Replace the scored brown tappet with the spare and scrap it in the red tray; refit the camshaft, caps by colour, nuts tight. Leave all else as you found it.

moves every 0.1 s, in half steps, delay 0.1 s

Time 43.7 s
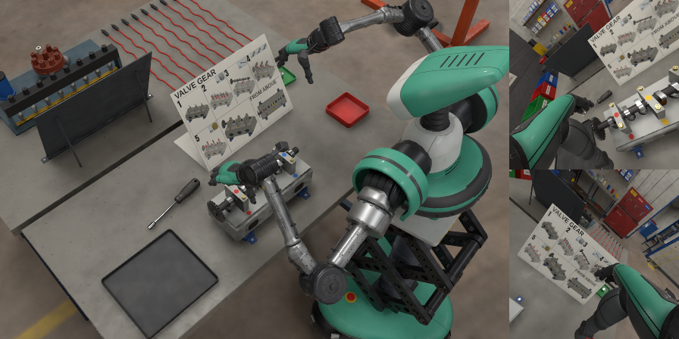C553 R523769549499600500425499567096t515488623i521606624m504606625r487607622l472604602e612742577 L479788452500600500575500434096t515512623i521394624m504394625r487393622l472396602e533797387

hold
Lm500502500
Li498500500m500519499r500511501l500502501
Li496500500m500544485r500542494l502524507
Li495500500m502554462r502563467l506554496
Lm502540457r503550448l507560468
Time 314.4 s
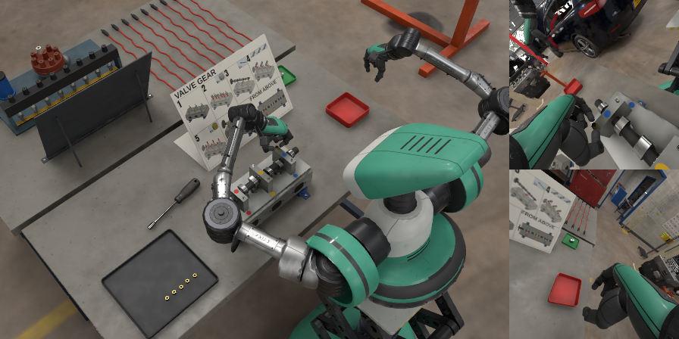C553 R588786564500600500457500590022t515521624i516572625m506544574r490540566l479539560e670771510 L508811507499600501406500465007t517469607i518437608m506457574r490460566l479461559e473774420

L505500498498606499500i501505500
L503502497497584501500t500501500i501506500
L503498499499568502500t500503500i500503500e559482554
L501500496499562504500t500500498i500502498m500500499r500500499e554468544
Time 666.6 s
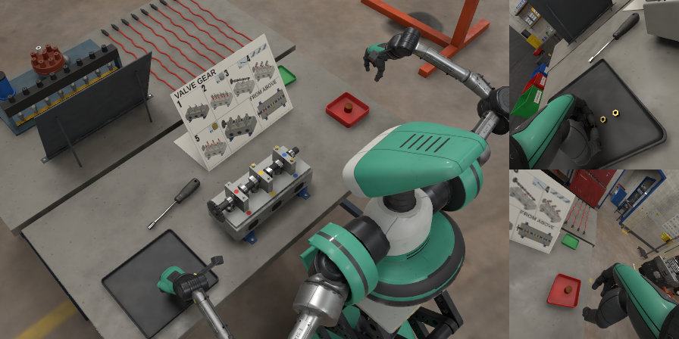C553 R588786565500600500457500590023t515521625i515573625m506544574r490540566l479539559e670772511 L436849406500600500572500431001t517466606i519443608m507456574r490460566l478461559e501784321

Lt501496499i501503499m500500497r500500497
Lm500500497r500500497l501500497
L500500500m500500497r500500497
Lt500497499i500504498m500500497r500500497l500500498
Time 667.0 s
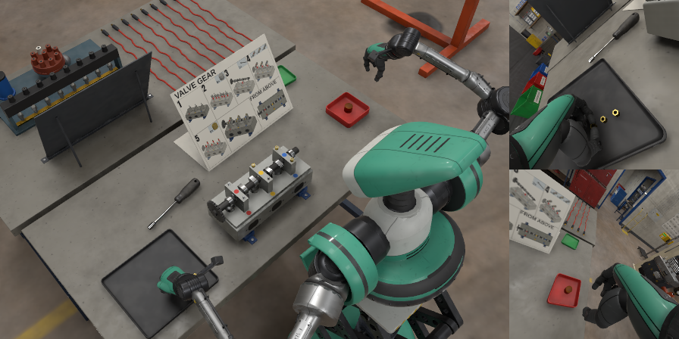C553 R588786565500600500457500590023t515521625i515573625m506544574r490540566l479539559e670772511 L436849406500600500572500431000t518465605i519444608m507456570r490460562l479461556e501784321

Lm500500497r500500497l500499498
L500498500t500495498i501505498m500500497
L500492500t500494498i501506498m500500497r500499498l500499498
L500486500i501506497m500500497r500499498
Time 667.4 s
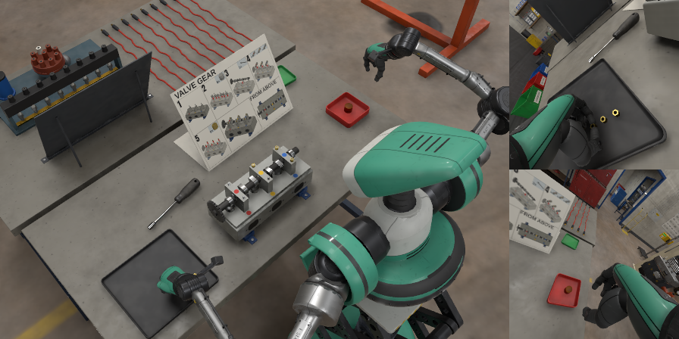C553 R588786565500600500457500590023t515521625i515573625m506544574r490540566l479539559e670772511 L436849406500600500572500431000t518465606i519444608m507456566r490460559l479460553e501784321

L500484500
L500474500t501494497m500499498r500499499l500499499
L500458500
L504438506i501507496r499499499l500499499
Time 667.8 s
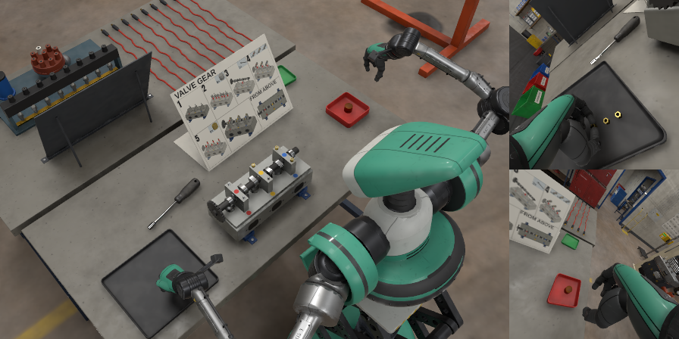C553 R588786565500600500457500590023t515521625i515573625m506544574r490540566l479539559e670772511 L436844406500600500572500431000t518465606i519444608m507455563r490459557l478459552e502784321

L513422516e503504499
L524412526500498500500e496508500
L532406533500492500500r500499499
L538406540498480499500
